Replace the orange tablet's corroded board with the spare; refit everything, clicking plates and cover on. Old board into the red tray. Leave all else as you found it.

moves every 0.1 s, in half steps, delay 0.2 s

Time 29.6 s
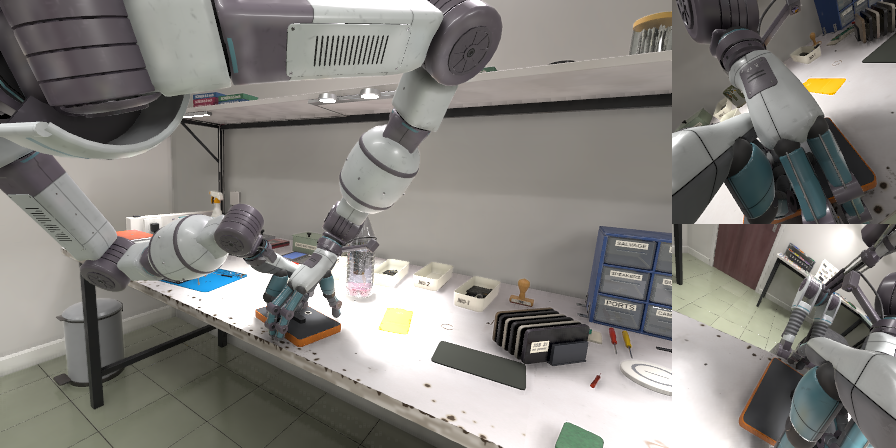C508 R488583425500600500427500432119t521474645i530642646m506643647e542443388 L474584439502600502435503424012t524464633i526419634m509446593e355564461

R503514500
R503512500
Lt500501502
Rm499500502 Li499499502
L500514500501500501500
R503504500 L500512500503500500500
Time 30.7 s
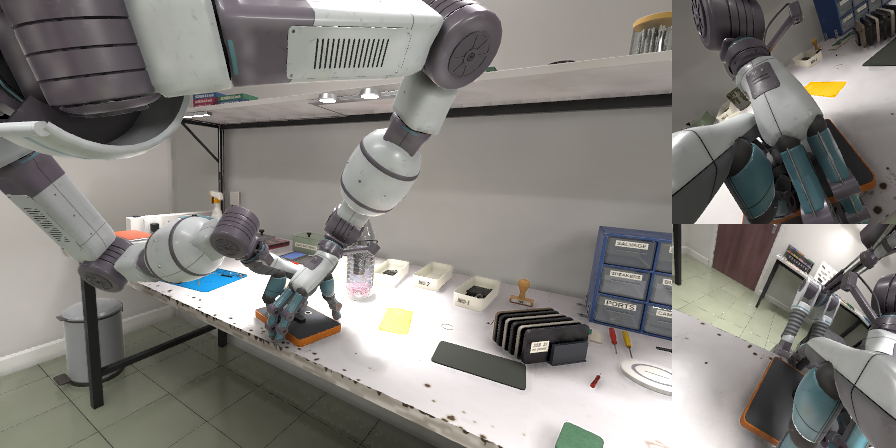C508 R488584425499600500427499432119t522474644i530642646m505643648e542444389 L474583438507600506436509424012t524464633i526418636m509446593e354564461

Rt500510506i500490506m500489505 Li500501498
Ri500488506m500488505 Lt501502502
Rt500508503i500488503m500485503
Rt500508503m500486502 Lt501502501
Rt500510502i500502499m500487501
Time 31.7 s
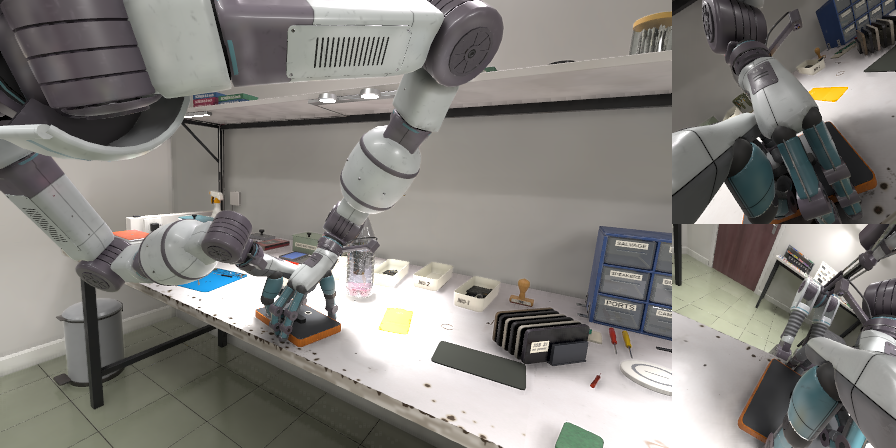C508 R488582425499600500427499432119t521486651i530631653m505628653e542443388 L474582438511599510436515424012t524465634i526419635m509446593e352565462

Rm500484502
Rt501548504i500462501m500478500
hold
hold
Ri499467501m500481500
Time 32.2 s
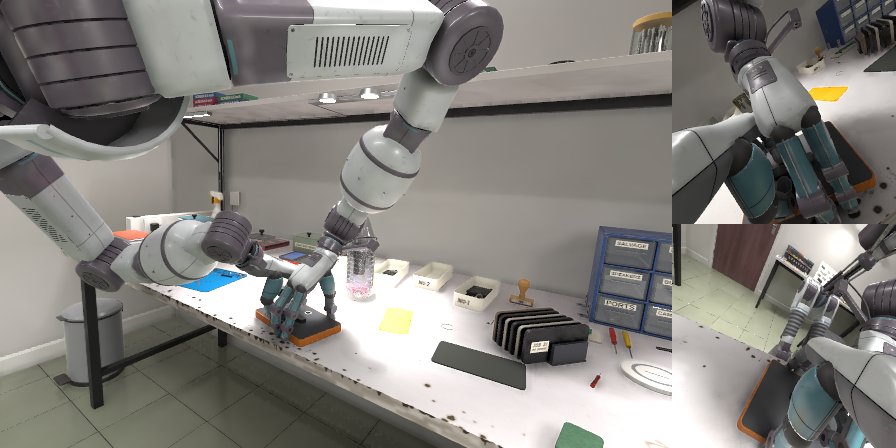C508 R487582425499600500427499432116t521488652i530624654m506625654e542443388 L474582438511599510436515424013t525466633i526419635m509446593e352565462

L501502501t500501501
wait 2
R504512504 L503502503t499498500i500503500
R504516504t503550504 L506504506t500495500i501505500
R504522504 L508504506500498500500
R504526504t502550504i499465501 L508504506i500504500
R506528503 Lt500498500i500505500
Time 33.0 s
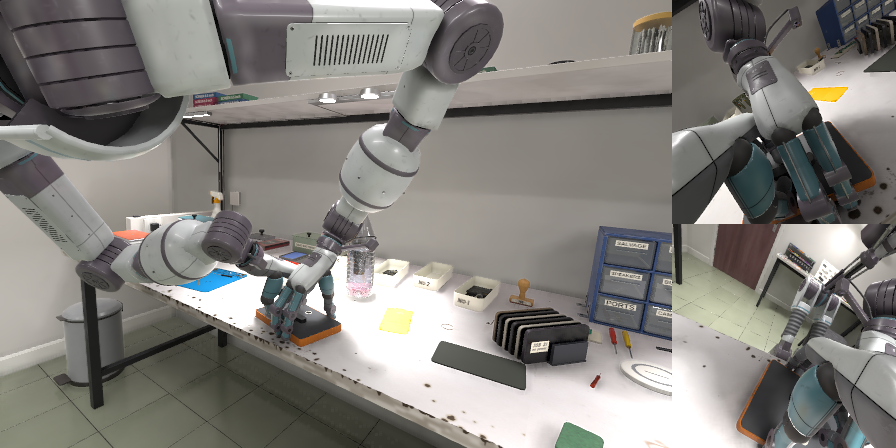C508 R487582425500600501427500432117t521487652i530623654m506624653e542442388 L474582438511599510436515424011t524464633i526421635m509446593e352565462

R506532503 Lt500503500
Li501505500
Li501505500
Lt499500500i500501500
Lt500496499i500502499m500500498
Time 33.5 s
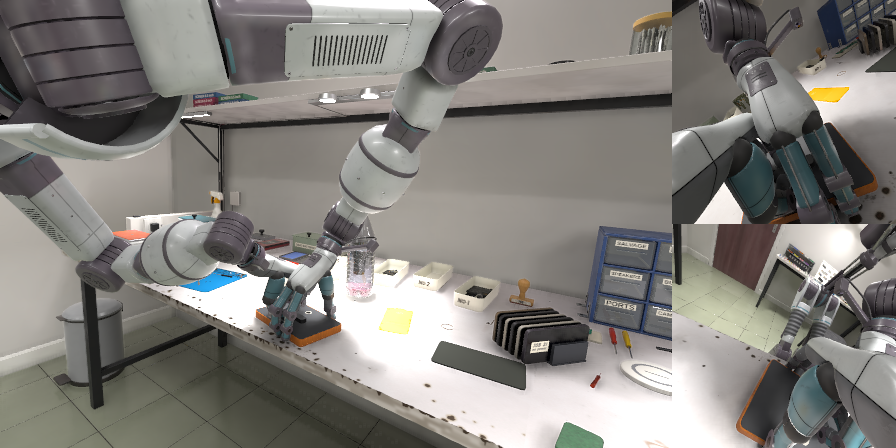C508 R487582425499600500427499432117t521486652i530623654m506624653e542443388 L475583439512599511437515424006t524463633i527427635m509446593e353565461

Lt500495499i500503498m500500497
Lt501495499
Lt501495499i501505498m500500498
Lm500500498
Lt500494498i501506497m500500498
L503502503m500500498
L503498503t500493498i501507497
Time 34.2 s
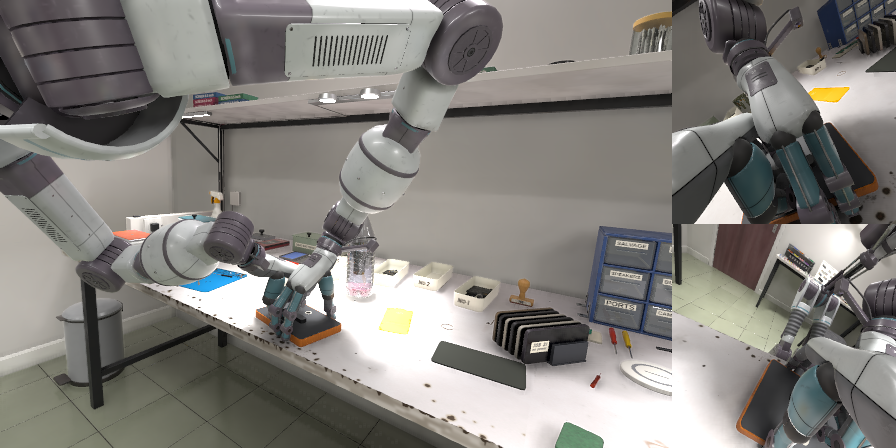C508 R487582425499600500427499432117t521486652i530623654m506624653e542443388 L475583439512599511437515424004t524461633i527429636m509446589e353565461

L503494503
L503492503t501492497i502509496m500500499
L503492503t501490496i502510495
L503492503
Lt501489495i502511494m500500499
L503492503t501488495i502512493
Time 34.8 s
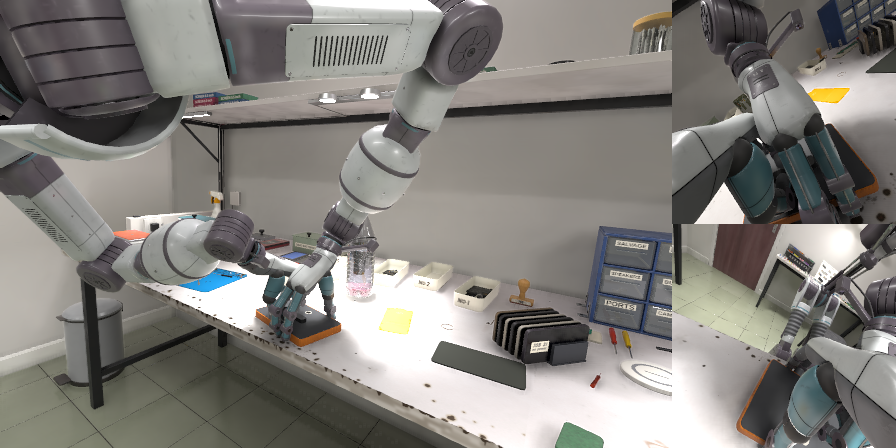C508 R487582425499600500427499432117t521486652i530623654m506624653e542443388 L475582439511599511437515424003t524461634i527429637m509445587e353565462

Lt502487494i502513492m500500498
hold
L501494501t502485493i503514491
L501492501
hold
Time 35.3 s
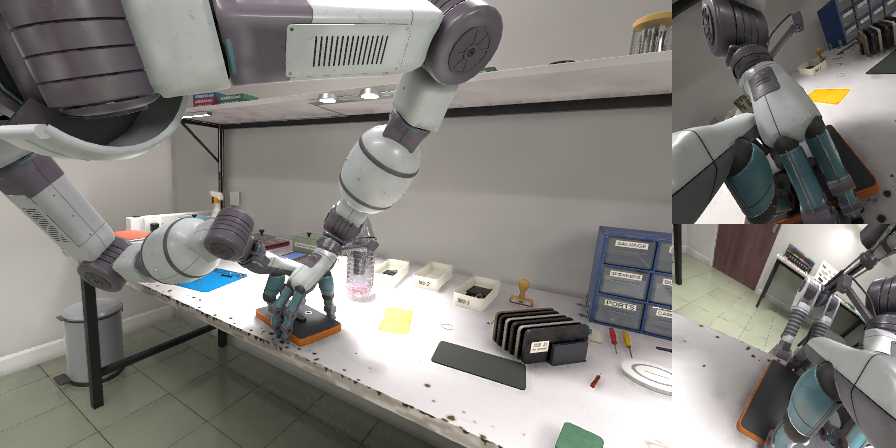C508 R487582425499600500427499432117t521486652i530623654m506624653e542443388 L475581439511599511437515424003t523461634i527430637m509445585e353564462

Lt503484492i503515490m500500499
hold
Lt503483492i503516490
L503504503t503482491i504517489m500500499
hold
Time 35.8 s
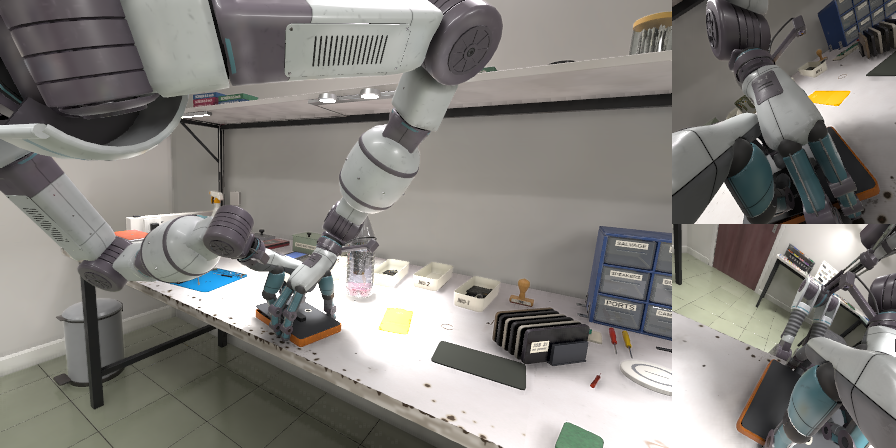C508 R487582425499600500427499432117t521486652i530623654m506624653e542443388 L475580439512599511437516424003t523461634i527430637m509445584e354564462

R504528504t500525505i499483502m500490501
R506524503t501500500i500499500m500499500 Lt506481491i503518488m500500499
R506518503t500499500i500501500m500501500
R506512503 Lt505480490i504519487
R503504503t500500499i500500501m500500501 L501498501
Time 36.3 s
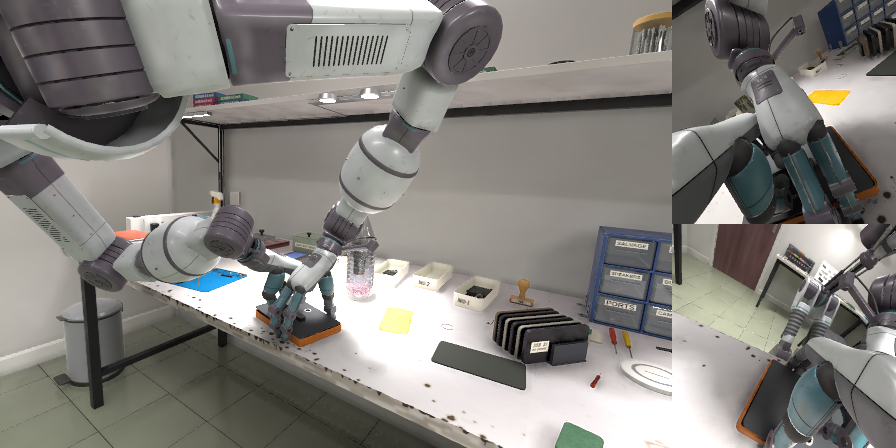C508 R487583425499600500427499432119t521485652i530624653m506625652e542443388 L475580439511599510437515424002t522460634i527430637m509445583e354564462

R500500500t500500499m500500501 L500492500t504479489i503520486m500499499
R501492499t500496497i500503500m500504501 L500484500
R504484496t501492494i500509497m500511499 L500480500t505478489i504521485m500500499e510492507
R508472494499506499500t500485491i500515494m500513497 L492480511e499488516
R513462490500514500500t500483489i500513493m500511494 L476484527t506477488i505522485m500500499e473488521
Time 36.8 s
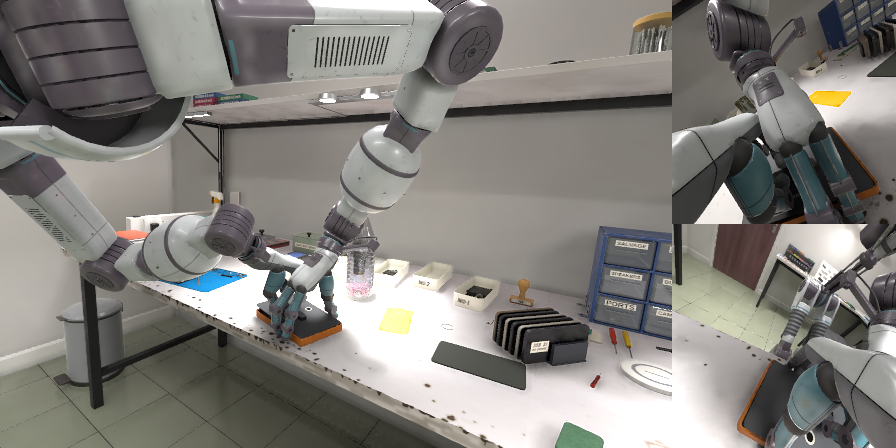C508 R488582425499600500427500432119t520481649i530627654m506628653e542442388 L475578439511599510437515424003t522460634i528430637m509445582e354564462

R516460490500524500500t501492496i500507495m500506496 L456490549t506476487i505522485m500500499e443486528
R517468492500534500500t500499500 L441496565t506474485e419482535
R520480494500548500500t498506503 L432502576e405478538
R524486496500560500500t500503501 L431502581500502500500e400472535
R527488493499568501500t501504502 L431500581t506472484i505522485m500499499e397466533
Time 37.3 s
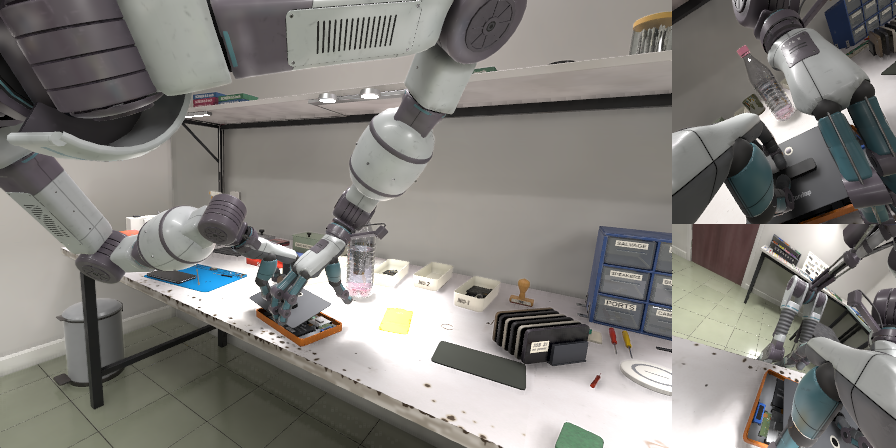C508 R491573423500600500417500444119t521466641i530642646m506642647e544437376 L467575448511599511437515424003t523461636i527431636m509445581e345560468

R527490493499572501500t503503502 L429500579e398462528
R525492494500574500500t501504502 L429502579t506471483i505523484m500500498e398460523
R525492497501574501500 L429504579e400458518
R525492497503574500500 L441518568e412466508
R525494494500572500500 L460544542e436484496
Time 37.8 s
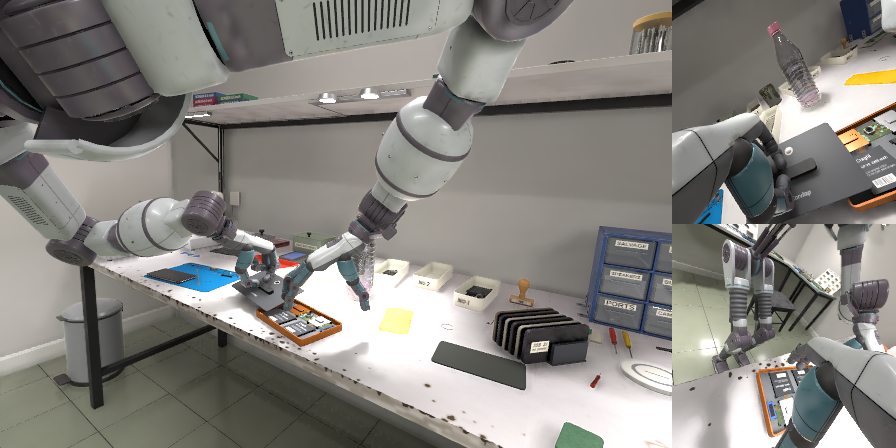C508 R497570422500600499400500503119t522473644i530642646m506642647e548438351 L449575469511599510436515425003t523461636i527431636m509444580e318552476

R524494496500568500500 L479554521
R523494497501560501500 L493546507
R517496497501546499500 L500532503
R511498497501530499500 L500524500
R506498500501516499500 L500520500t507473484i506525481m500499500
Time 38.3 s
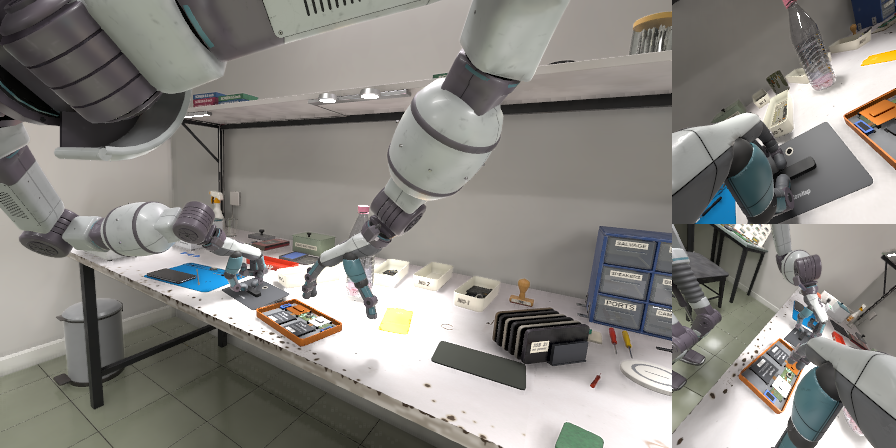C508 R504568422499600500421500561119t522474645i530642646m506642647e547435332 L440583479511599510436515425003t523460635i527430638m509445579e304548476

R503500503500506500500
Lt505473485
hold
R501502501
hold
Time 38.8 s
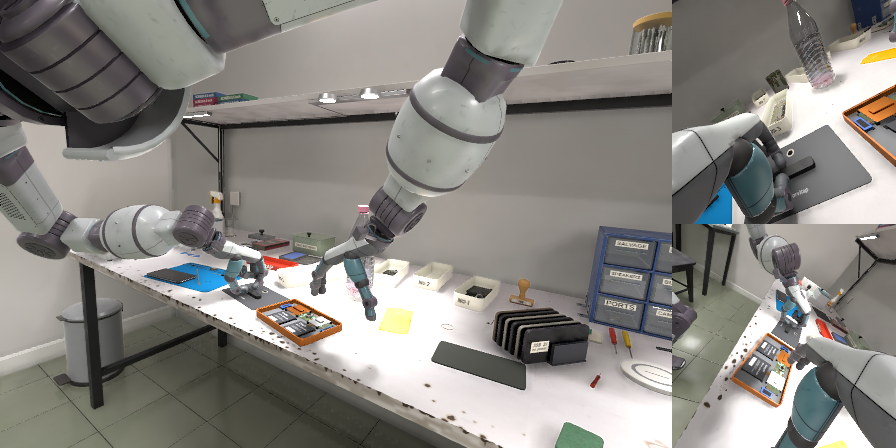C508 R505568421500600500431500573119t522474645i530642646m506642647e545431331 L440585479512599511436516425003t522460634i527429638m509444579e304548475

hold
R501502501
hold
R500502503
R500502503
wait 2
Rt499501501i498498502m500491501
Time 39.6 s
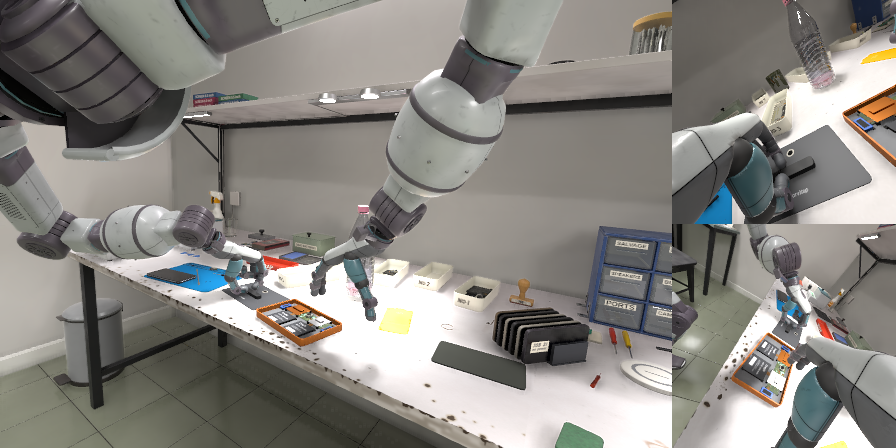C508 R505568421500600500431500573119t522474645i530642646m506642647e546431331 L440585479512599511436516425003t522460634i527429638m509444579e304549475

Rt500505503i495494504m500460499
Rt502508506i493490506m501430478
Rt501511506i494489505m502427456
Rt500510504i496492503m502452448
Rt499505502
hold
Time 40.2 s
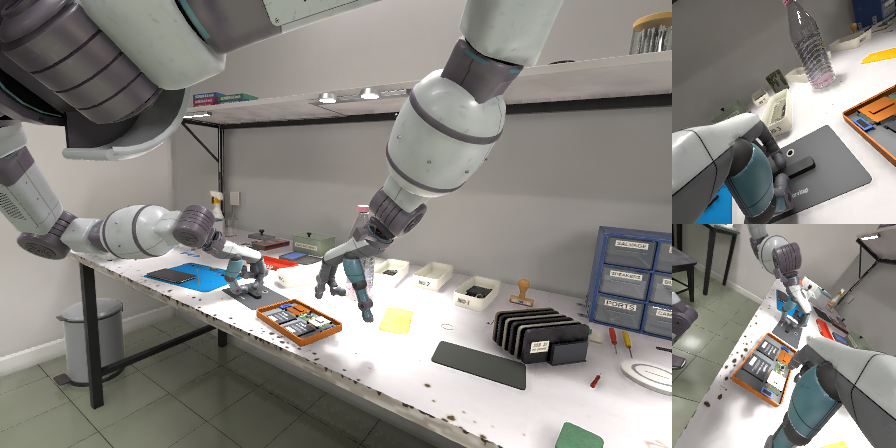C508 R505568421500600500431500573095t523483651i523632652m507565618e546431331 L440585479512599511436516425003t522460634i527429638m509444579e304549475

hold
Rm500500499
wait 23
Rt500502501i500490502 L499516501500502500500t504482491i504518489
Rt500506501i500487502 L499512501t501496498i501505498
Rt500509501i500485501 L500510500t500501500i500499500
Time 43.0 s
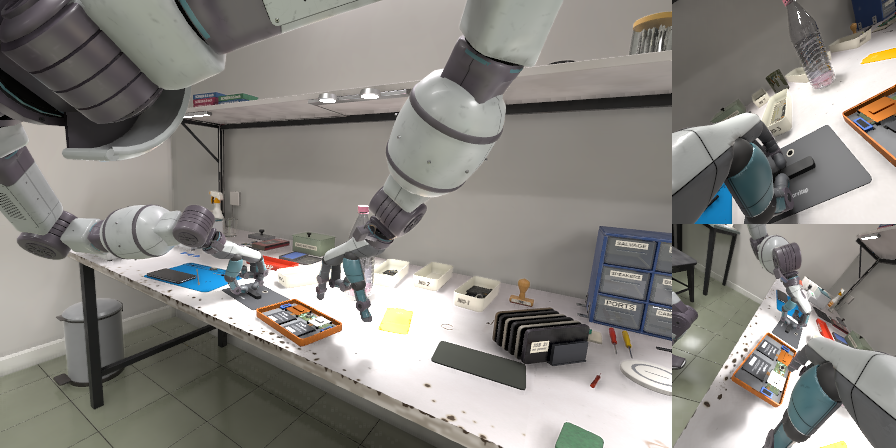C508 R505568421500600500431500573086t522486652i522630652m508554593e546431331 L440585479512599511436516425003t522460634i527429638m509444579e304549475

Rt500511501i500488500 L500506500
Rt500511501i500489500 L500500500t500502500i500498500
Ri500490497 L500496500
Rt499504499i500489492 Lt500505500i499496500
Rt499506499i501490486 L500496500t501505500i499492499m500501506
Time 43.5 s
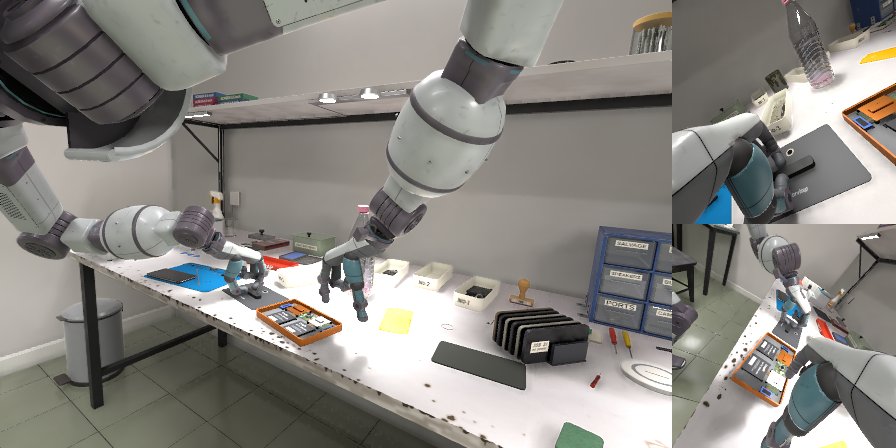C508 R505568422500600500431500573062t522499655i522610654m508554593e545431331 L440585479512599511436516425004t522461634i527428637m509444579e303548475

Rt500509500i503491484 L500490500t501502500i499494498m500502509
Rt500509499i502491489 L500480500m500502509
Rt501509494i502491495 L500468500t501497500m500500507e508488514
Rt501511486i501490499 L503462497t501498500i500503500m500500506e514488517
Rt503511481i501494500 L518458484t501495500e534498514
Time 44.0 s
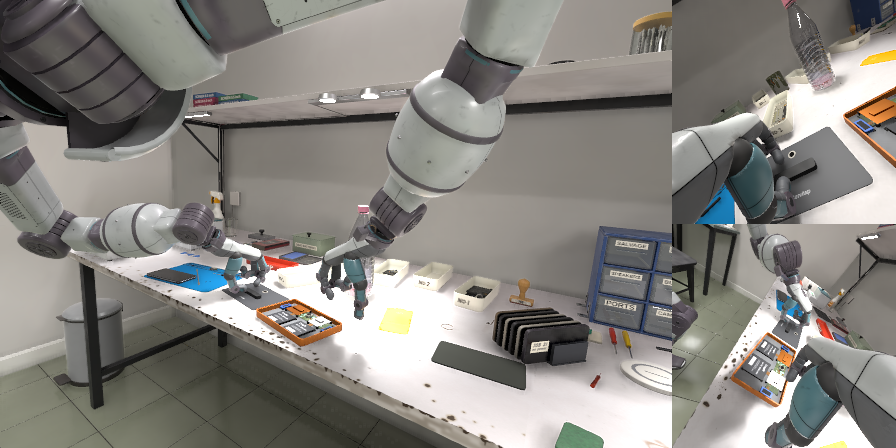C508 R505568422500600500431500573043t521509653i524592636m508554593e545431331 L440582479512599511436516425011t523465634i526421636m509446587e303548475

Rt502510485i501495500 L537462466t501498499i501503499e561514504
Rt501509492 L561478448t501490496i502509495m500500498e591526497
Rt500510498 L576498432500498503500t500499500i500501500m499500500e607540486
R499504501 L585508424t500499500i500502500e616544477
R496506504500502500500t500504500 L586508422500498500500t500503502i499496502m500500502e615540470
